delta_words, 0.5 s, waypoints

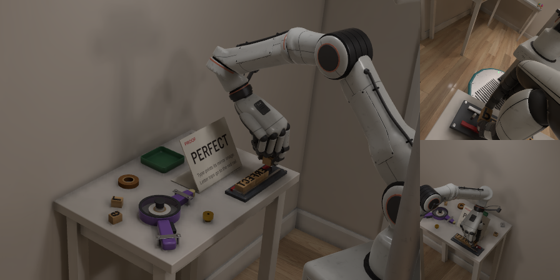R 219 928 1702, 8 99 12, 78 1 -62, 11, tips 22 44 176, 22 88 178, 9 63 89, -14 60 80, -31 59 72. Camera 993, 3 46 89, 100 -6 0

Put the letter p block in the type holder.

R down 12 cw 1 close 11t501509498i501491498m500499501r500500500l501500500
